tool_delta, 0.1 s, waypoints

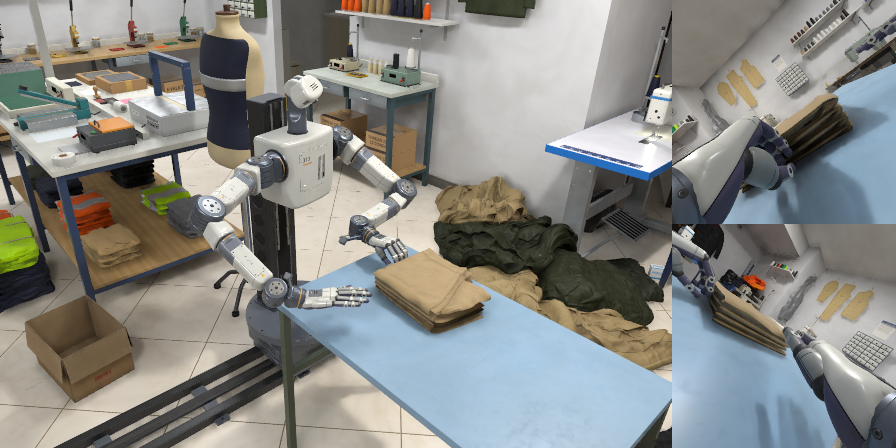R 24 981 1303, 61 79 0, 79 -61 1, 30, tips 56 104 75, 27 144 97, 4 154 102, -17 142 101, -40 124 84. L 204 976 1561, 45 70 -55, -45 71 54, 5, tips 15 -34 124, 21 -58 125, 4 -50 122, -13 -63 121, -36 -56 109. Base. Camera 1725, 0 46 89, 100 0 0

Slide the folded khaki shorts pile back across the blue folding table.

R500500501500500500501t501500500i500499501m500500500r500503496l500500501 L498474529499500499502t500500500i501496502m500500500r500489502l499501500 B500500500
